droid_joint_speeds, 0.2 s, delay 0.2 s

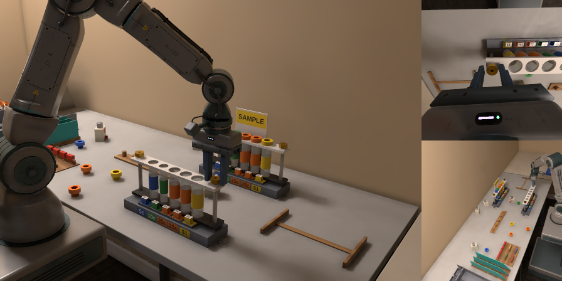R joints 15 18 -33 115 13 51 123, 374 -292 166, 0 0 -100, -4 100 0, 33. Torso joints 541. Base. Camera -360 -819 582, 76 56 -33, 60 -80 2

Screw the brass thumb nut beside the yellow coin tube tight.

[0.30, -0.05, 0.37, 0.00, -0.15, -0.02, -1.91, 0.70, 0.000, 0.000, 0.000, 0.00]
